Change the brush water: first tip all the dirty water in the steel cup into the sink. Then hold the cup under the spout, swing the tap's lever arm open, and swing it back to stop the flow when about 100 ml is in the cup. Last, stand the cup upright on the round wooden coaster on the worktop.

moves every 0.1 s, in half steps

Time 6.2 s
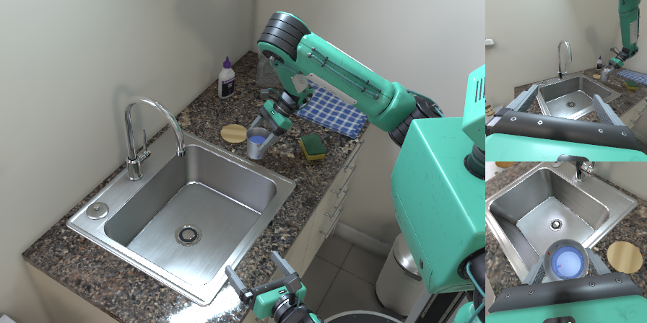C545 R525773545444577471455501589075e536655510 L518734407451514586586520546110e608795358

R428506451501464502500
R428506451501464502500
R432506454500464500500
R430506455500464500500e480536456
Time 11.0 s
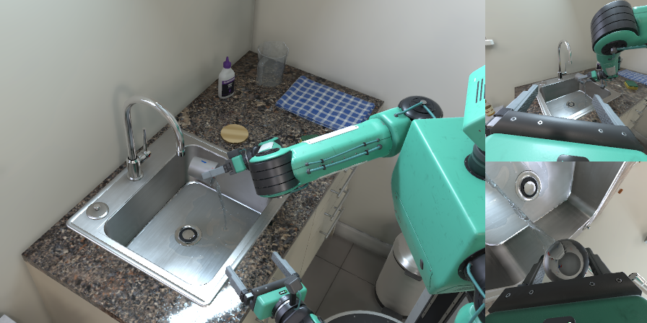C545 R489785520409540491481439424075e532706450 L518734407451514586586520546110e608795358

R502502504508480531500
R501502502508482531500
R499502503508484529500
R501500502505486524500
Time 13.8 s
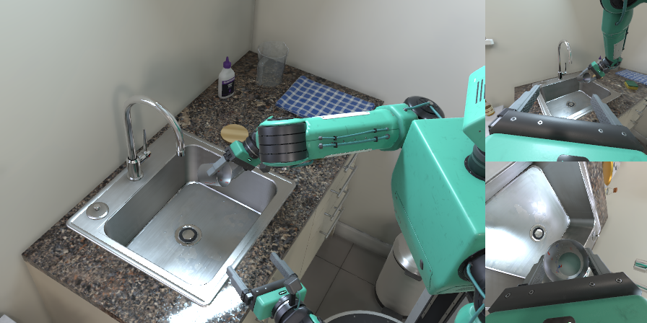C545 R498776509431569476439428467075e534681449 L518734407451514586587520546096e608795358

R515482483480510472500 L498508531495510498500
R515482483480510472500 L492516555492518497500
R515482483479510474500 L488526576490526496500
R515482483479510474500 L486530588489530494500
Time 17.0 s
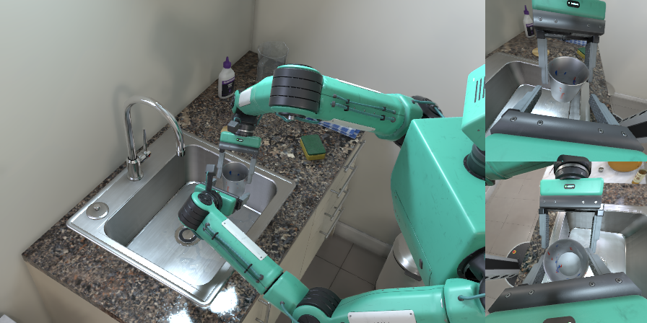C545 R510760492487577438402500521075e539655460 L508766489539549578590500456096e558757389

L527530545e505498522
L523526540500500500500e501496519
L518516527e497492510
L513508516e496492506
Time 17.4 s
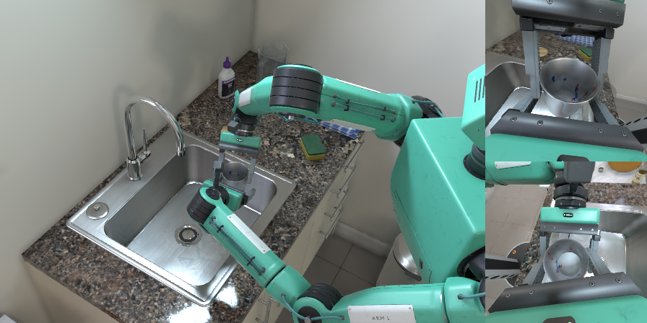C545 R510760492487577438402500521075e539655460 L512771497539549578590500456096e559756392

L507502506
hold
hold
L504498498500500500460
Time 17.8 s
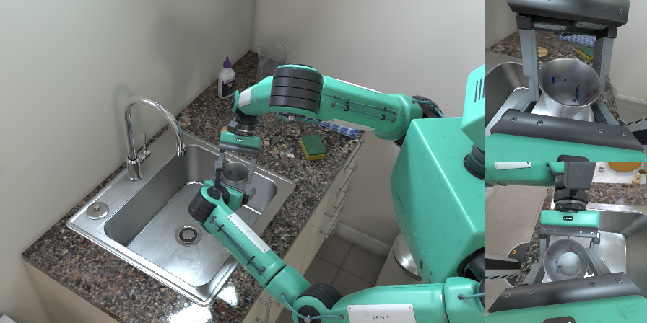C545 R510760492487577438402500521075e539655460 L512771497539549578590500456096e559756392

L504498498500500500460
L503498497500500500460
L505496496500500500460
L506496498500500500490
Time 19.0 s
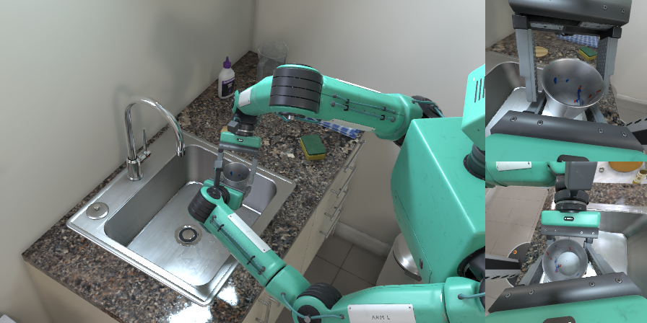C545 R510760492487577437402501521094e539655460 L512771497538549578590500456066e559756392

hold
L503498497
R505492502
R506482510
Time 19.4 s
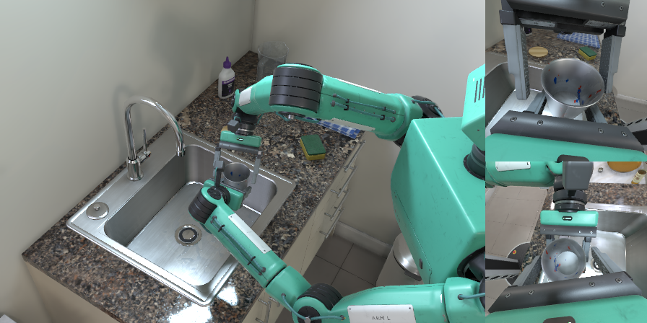C545 R510759493487577438402500521100e539655460 L512771497538549578590500456066e559756392

R508464525
R510444541e509470527
R494446554500506500500e503474540
R462466561500516500500e491492547
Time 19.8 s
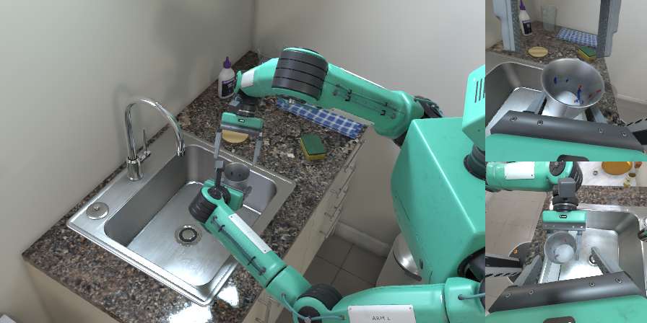C545 R509750503484577438403500525100e541649466 L512771497538549578590500456066e559757392

R455486549500518500500
R475494523500510500500 Le485484491
Le480478482
R491498504500506500460 L502496495e481478486
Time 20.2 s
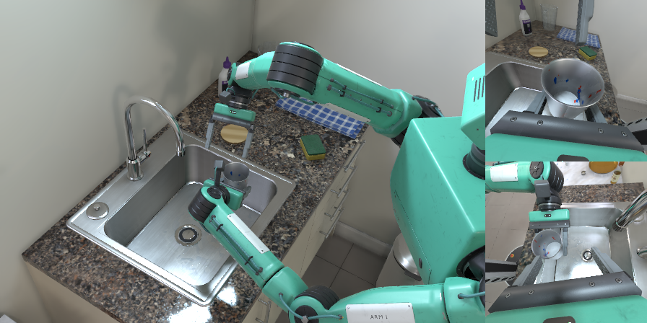C545 R503749508480577439405501531100e539649471 L512771497538549578590500456066e557754389

R457502528500518500460 L495498498500494500500e488486492
R426508552500528500460 L483498505500486500500e491490495
R415510561500530500474 L470502510500478500500
R415510561500530500500 L461502511500472500500
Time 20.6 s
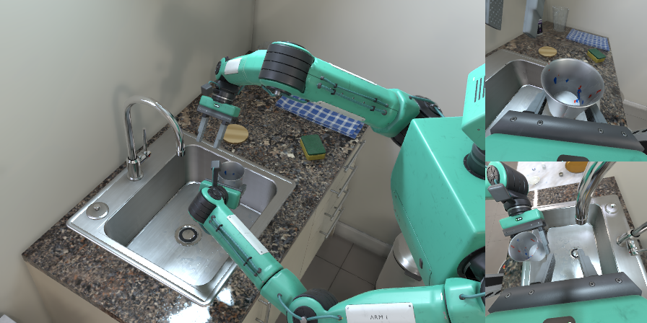C545 R488751520470577444413502549046e535654478 L507772499528549582595500467066e556753387

R416508558500532500500 L455500512500468500500
R415508556500534500500 L453500511500464500500
R414510554500534500500e480538547 L453500511500464500500
R414512554500532500500 L453502511501464502500
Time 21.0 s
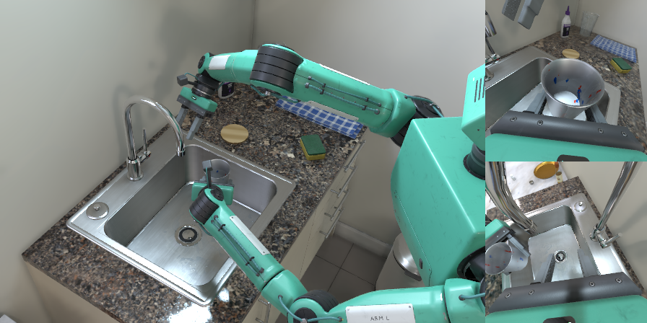C545 R469754532458577452427503568046e531661487 L496773502506550587600500493066e556754387

R415512556500532500500 L451500513501464502500
R414512554500532500500 L451500513500464500500
R419510550501532502500 L451500511500466500500
R431508543501528502500e489544537 L452502509501466502500e495486515
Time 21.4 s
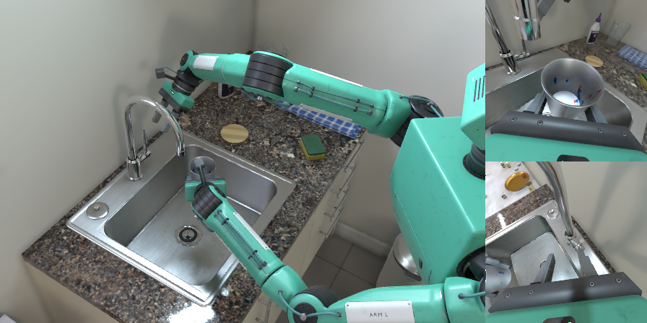C545 R452757543450577461442504582046e528671495 L485773505486550586599500516066e556753389

R452506530501520502500 L454500508501464502500
R474502515501512502500 L454498508500464500500
R490498506 L455500507500466500500
L463498504501472502500
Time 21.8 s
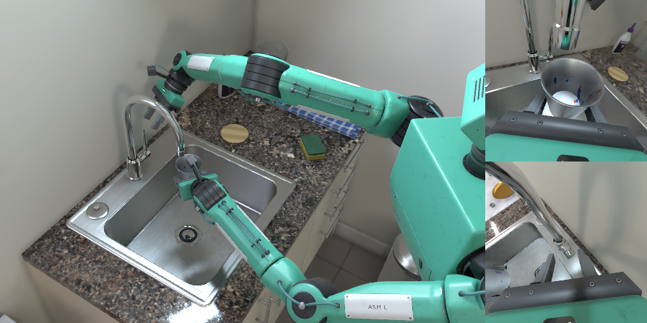C545 R445758548446577466451504587046e527675499 L474774507464549579591500541066e556751393

L477498501501480502500e495484519
L487498501500488500500e494482511
hold
hold
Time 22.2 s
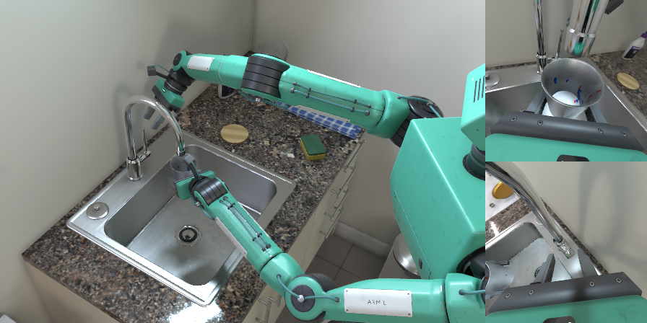C545 R445758548446577466451504587046e527675499 L470775508456549575586500550066e555748395

hold
hold
hold
L505496496
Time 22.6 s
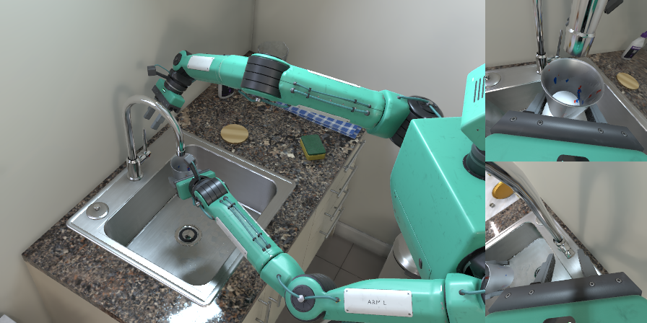C545 R445758548446577466451504587046e527675498 L470775508456549575587500550066e555748395

hold
hold
L506496498
hold
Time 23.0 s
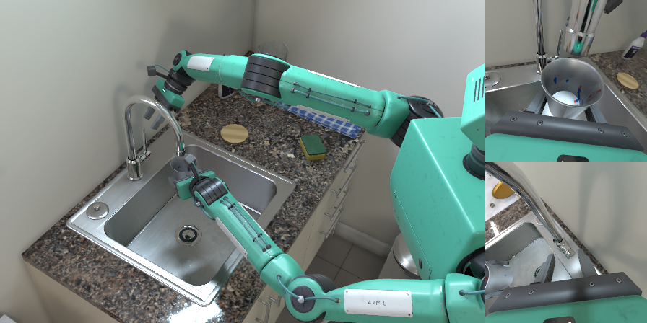C545 R445758548446577466451504587046e527675499 L471775507456549575587500550066e555748395

hold
R500502496
R495508493e492528501
R490518491e489544494
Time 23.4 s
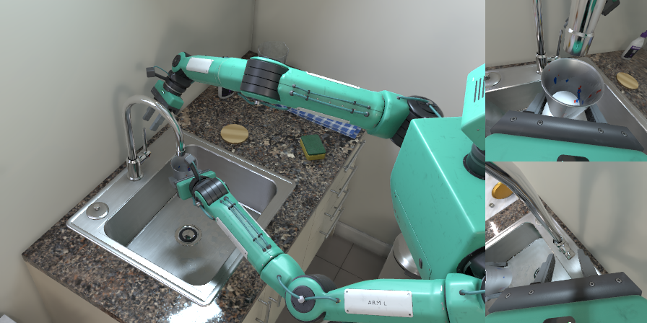C545 R444760547446577466451504587046e526676498 L471774507456549575587500550066e555748395

R484530487e489548500
R479534487e490548508
R480532489e493542514
R487526490e495534513
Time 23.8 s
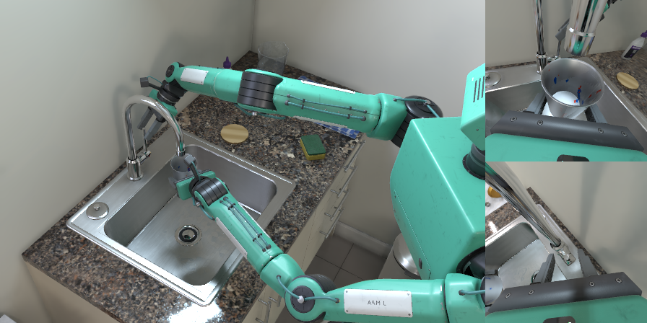C545 R439767545446577466451504587046e524684498 L470775507456549575587500550066e555748395

R493516492e496528510
R498504494
R500498496
R503496497500500500460
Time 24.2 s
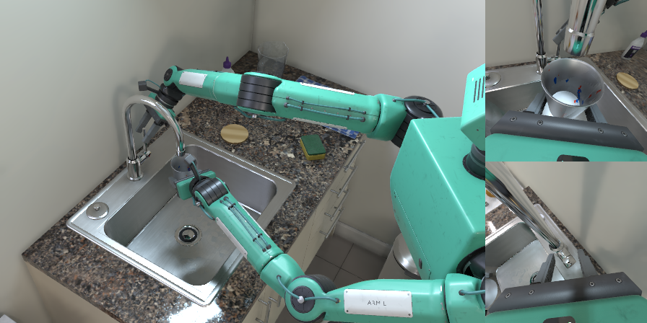C545 R438769544446577466451504587046e524687498 L471774507456549575587500550066e555749395

R503496497500500500460
R504498498500500500460
R504498498500500500478
hold
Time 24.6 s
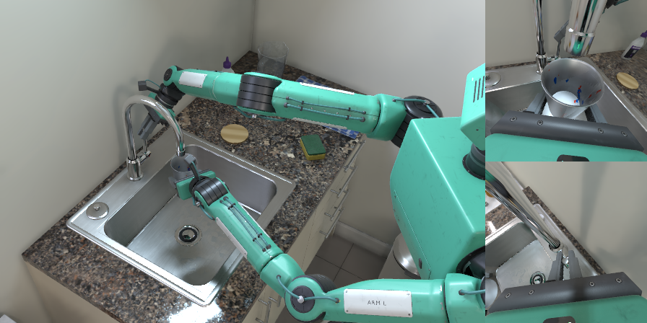C545 R438769545446577466451504587011e524687498 L471775507456549575587500550066e555749395

hold
hold
hold
R515498489502500506500e498506484
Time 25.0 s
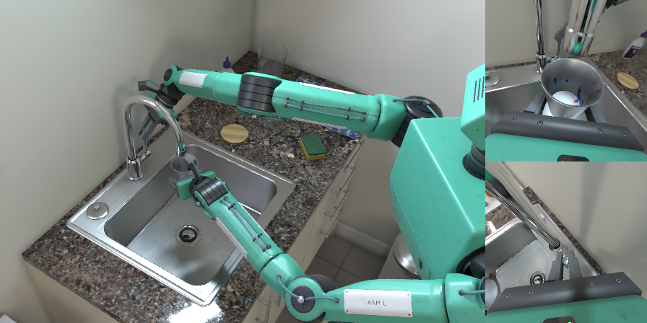C545 R438769545446577467451503587011e524687498 L470775507456549575587500550066e555749395

R524498484507500512500e497506456
R530500479510500520500e499502449
R533502480513500521500e500498459
R528502484
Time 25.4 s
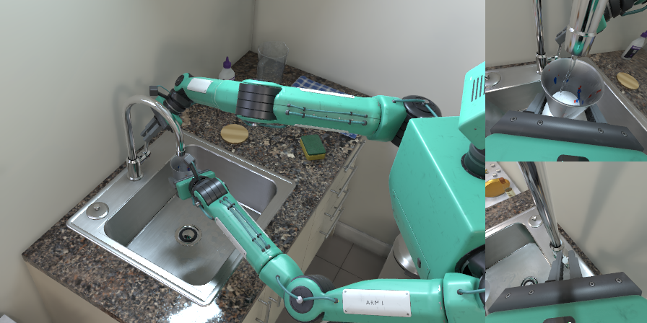C545 R440769543434571473452488587011e524685489 L470775507457549575587500550066e555749394

R521502487502498499500
R519500488498498496500
hold
L507494495
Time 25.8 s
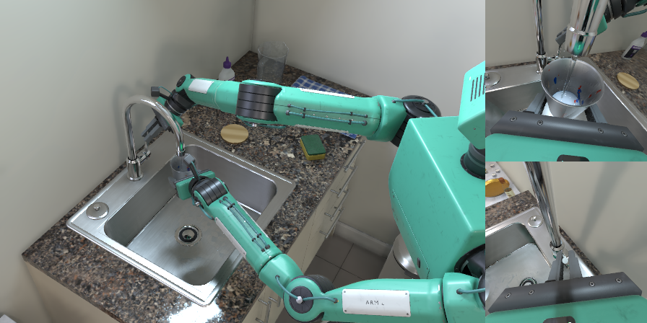C545 R441769543434570474452488587011e524685488 L470775508457549575587500550066e555749394

hold
hold
hold
hold
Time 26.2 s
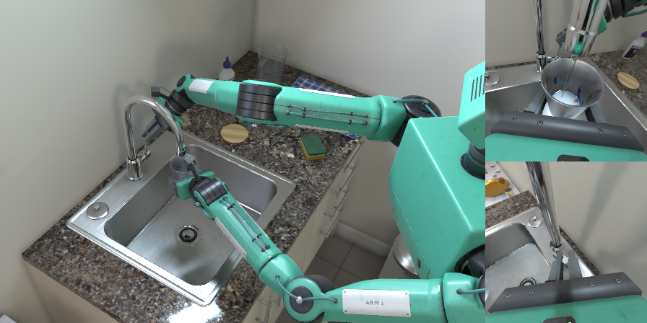C545 R441769543434570474452488587011e524685488 L470775508457549575587500550066e555749394

hold
hold
hold
hold
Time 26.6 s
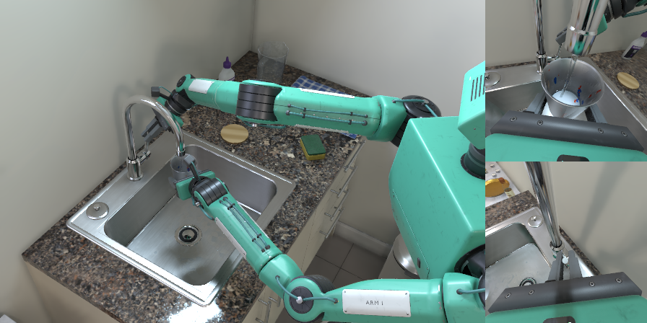C545 R441769543434570474452488587011e524685488 L470775508457549575587500550066e555749394

hold
hold
hold
hold
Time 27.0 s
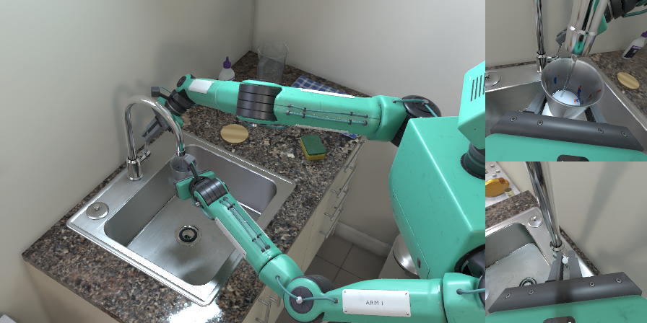C545 R441769543434570474452488587011e524685488 L470775508457549575587500550066e555749394

hold
hold
hold
hold
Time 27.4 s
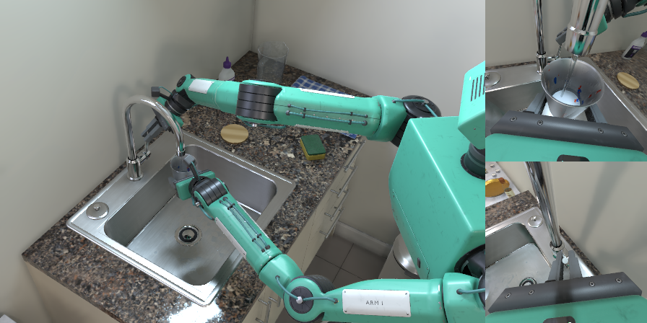C545 R441769543434570474452488587011e524685488 L470775508457549575587500550066e555749394

hold
hold
hold
hold
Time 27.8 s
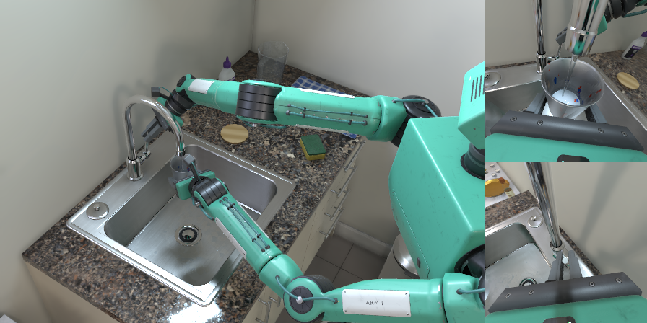C545 R441769543434570474452488587011e524685488 L470775508457549575587500550066e555749394

hold
hold
hold
hold
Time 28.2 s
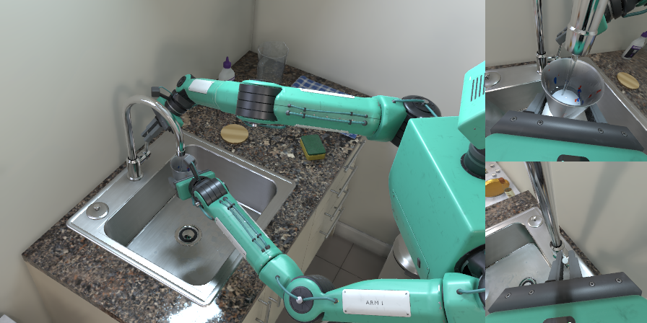C545 R441769543434570474452487587011e524685488 L470775508457549575587500550066e555749394

hold
hold
hold
hold
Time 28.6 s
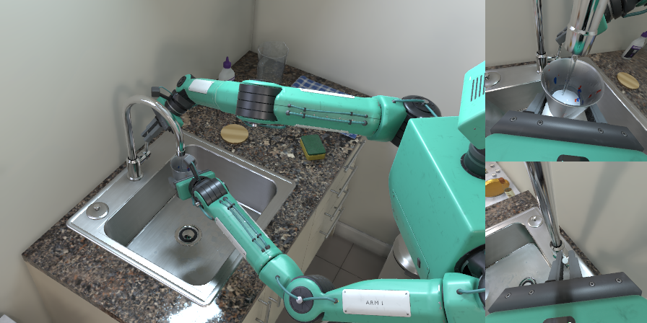C545 R441769543434570474452487587011e524685488 L470775508457549575587500550066e555749394

hold
hold
hold
hold
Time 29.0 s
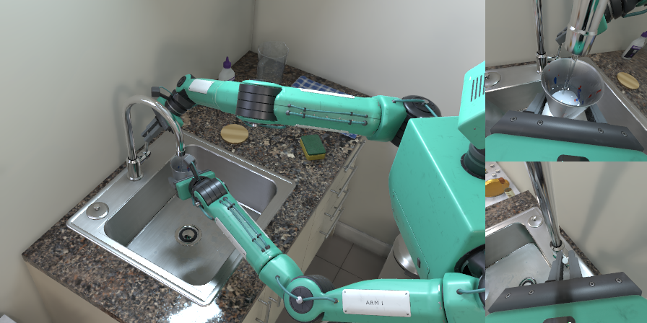C545 R441769543434570474452487587011e524685487 L470775508457549575587500550066e555749394

hold
hold
hold
hold
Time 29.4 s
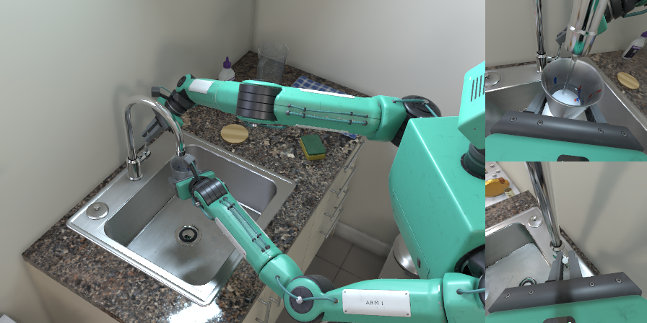C545 R441769543434570474452487587011e524685487 L470775508457549575587500550066e555749394

hold
hold
hold
hold
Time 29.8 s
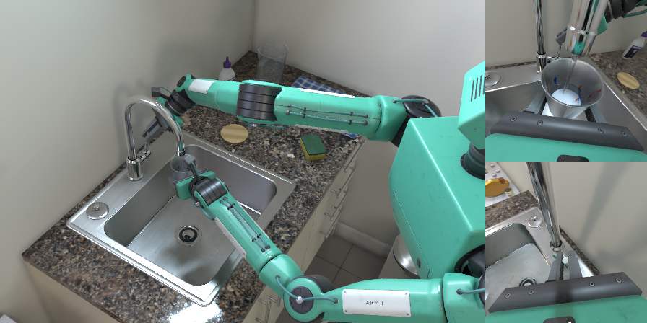C545 R441769543434570474452487587011e524685487 L470775508457549575587500550066e555749394

hold
hold
hold
hold
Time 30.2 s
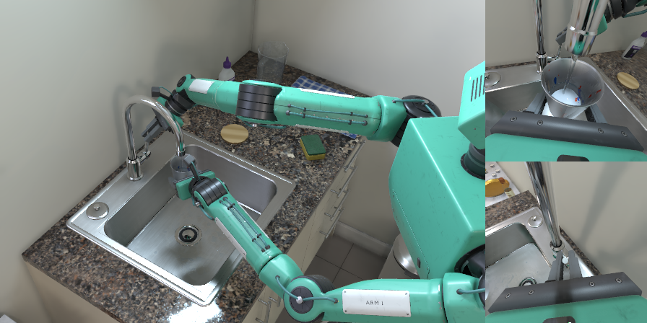C545 R441769543434570474452487587011e524685487 L470775508457549575587500550066e555749394

hold
hold
hold
hold
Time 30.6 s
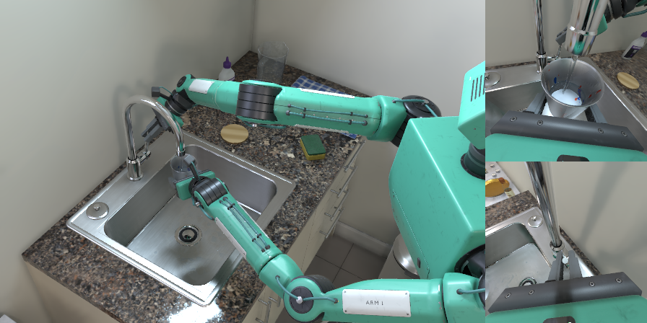C545 R441769543434570474452487587011e524685487 L470775508457549575587500550066e555749394

hold
hold
hold
R515500489497498493500
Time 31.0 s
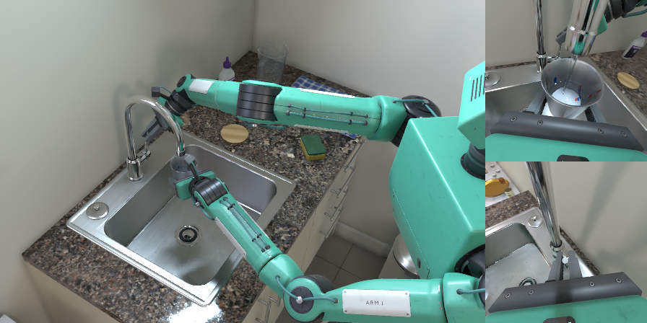C545 R441769543434570474452487587011e524685487 L470775508457549575587500550066e555749394

R501498497493498488500
R488496507488498481500
R476496514483500474500
R470496517483500474500
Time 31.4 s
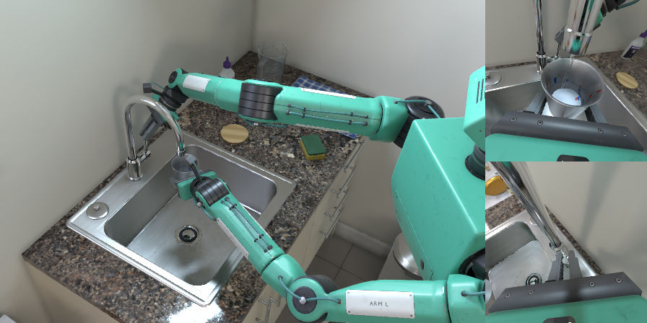C545 R439769544444577468450500587011e524689493 L471774507456549575587500550066e555749395

R474498515487502484500
R477498512493502492500
hold
R480498510
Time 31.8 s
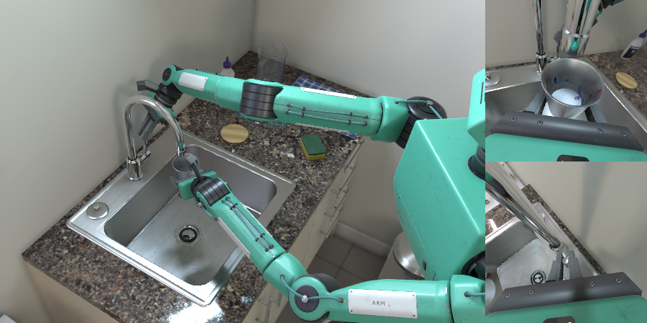C545 R438769545448578466449504586011e524692499 L472774507456549575587500550066e555748395

R489498505496504502500
R498498501497504503500
R501498497500502504500
L506496498
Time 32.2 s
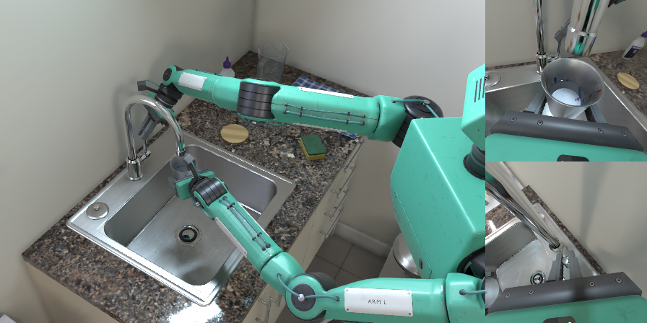C545 R438769545447578466450504587011e524690497 L470775508457549575587500550066e555748396

hold
R500498500
R501498497
hold
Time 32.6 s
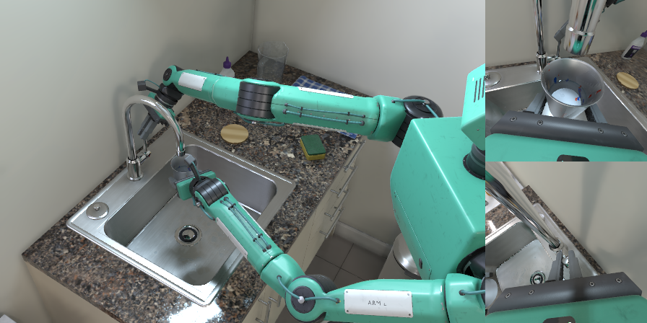C545 R438769545447578466450504587011e524690497 L471775507456549575587500550066e555749395

R501498497499500503535
hold
R502496499
hold
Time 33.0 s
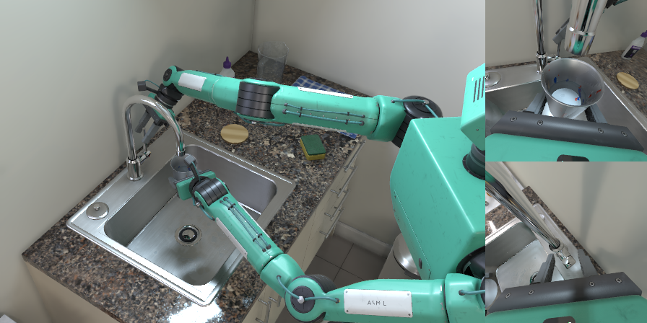C545 R437770545447577466450504587046e524690497 L471775507456549575587500550066e555749395

hold
R509486501 L509496496500502500500
R519472505 L516496496500506500500
R535454507e505464496 L523494493501512502500
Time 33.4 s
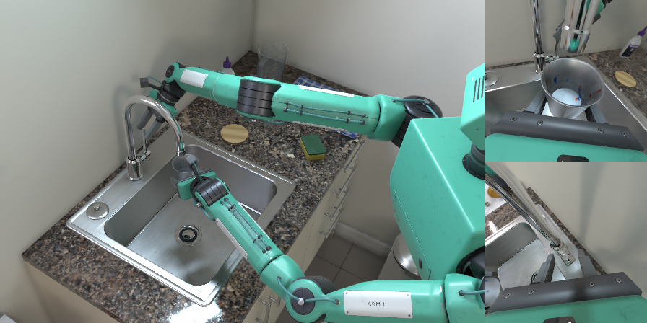C545 R440766546446577466451504587046e524688496 L472775507459549577588500547066e555749394

R551440503500496500500 L529494492501518502500
R570446482500486500500 L539494489500526500500
R582462462500476500500 L547492487499530498500
R587474449500470500500e511462463 L553492487500534500500
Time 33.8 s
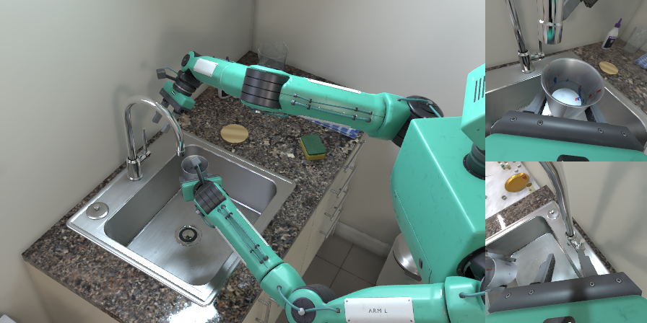C545 R455756541450577460440503580046e526676490 L480774505475550583596500529066e555751389

R590480444502468499500e511466463 L555494486502536499500
R591484441500468500500e510472461 L555492486502536499500
R592484441500468500500e510476461 L555492486500536500500
R590484440500468500500e512478461 L555492486500534500500
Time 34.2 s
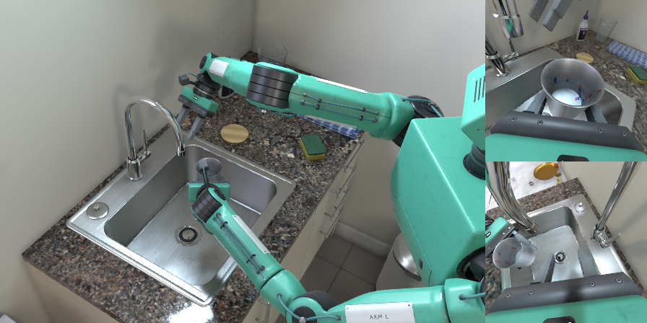C545 R472753531458577451426502567046e529668480 L490773503495549587600500506066e555753386

R590486440502466499500e513480458 L556492484500536500500
R590486440502466499500 L555492482500536500500
R589488438500468500540 L553492483500536500500
R589488438500468500540 L552494483500534500500
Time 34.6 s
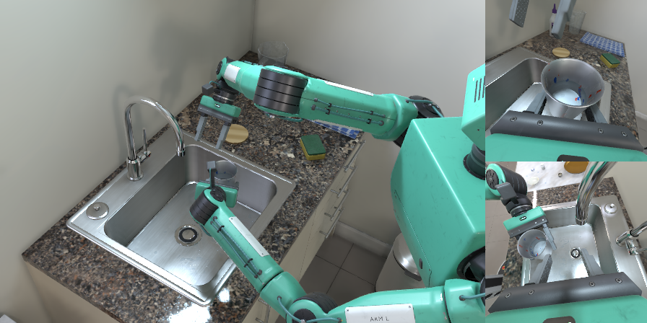C545 R493750516472577443411501545070e532663470 L503772500521549585597500476066e555753385

R587488438500468500540 L548492485500532500500
R584490440500470500519e519488456 L542494487500526500500
R575490446500472500500e522472469 L534494488500522500500
R558492461500478500500e521464489 L524496490500516500500
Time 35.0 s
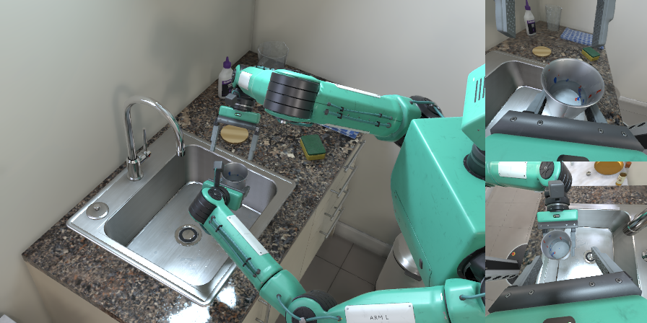C545 R509748504483577438403500526100e537658461 L511771497536549579591501458066e555752386

R538494476500486500500e514476497 L515496494500508500500
R519498488e505494496 L507498497
Re499502498 L504498498500502500500
R503498497502498499500
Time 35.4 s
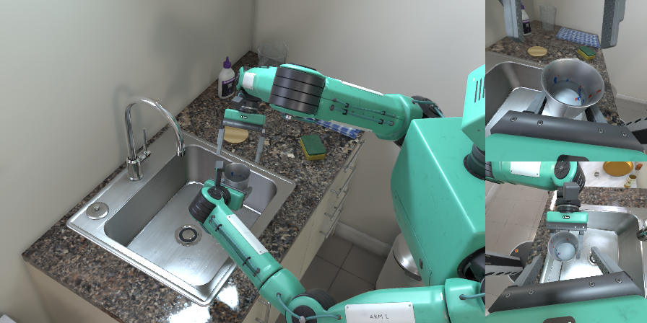C545 R512748502486577438402500522100e540655460 L512771497539549578589500455066e555752387

hold
L503496497
hold
hold
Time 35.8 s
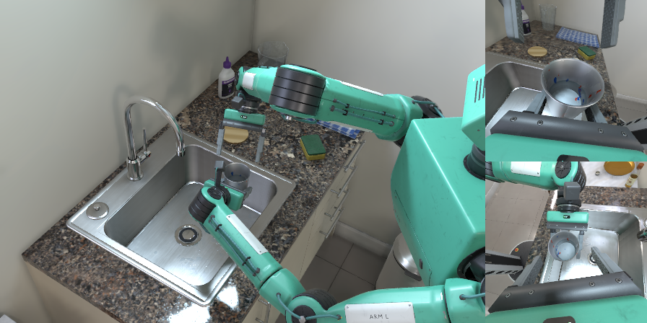C545 R512748502487577438402500521100e540655459 L512771497539549578590500455066e555752387

L501496497
hold
L503496497
hold
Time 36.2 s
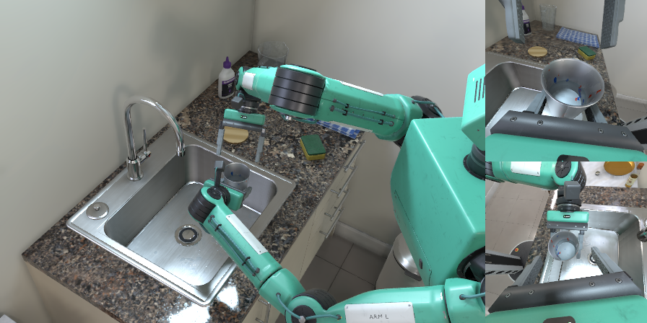C545 R512748502487577438402500521100e540655459 L512771497539549578590500455066e555752387

hold
R504508490
R506518478
R504528468
